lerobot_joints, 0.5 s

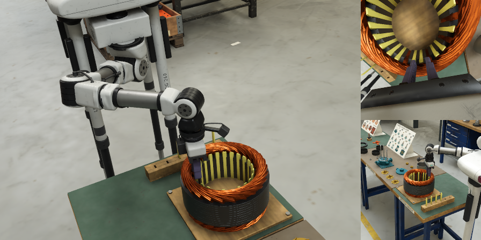R joints 45 105 -88 94 -75 91 -29, 773 24 958, 0 -1 -100, 98 -21 1, 24. Torso joints 593. Base. Camera 1635 -278 1725, -80 25 -54, 37 92 -11
{"j1.pos": 45.4, "j2.pos": 105.3, "j3.pos": -88.4, "j4.pos": 93.8, "j5.pos": -75.1, "j6.pos": 90.6, "j7.pos": -29.4, "grip.pos": 22, "t1.pos": 592.6, "forward.pos": 0.0, "left.pos": 0.0, "turn_left.pos": 0.0}

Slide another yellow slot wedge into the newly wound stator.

{"j1.pos": 53.0, "j2.pos": 108.3, "j3.pos": -82.2, "j4.pos": 108.5, "j5.pos": -70.8, "j6.pos": 91.2, "j7.pos": -24.8, "grip.pos": 22, "t1.pos": 592.6, "forward.pos": -0.1, "left.pos": 0.0, "turn_left.pos": 0.0}
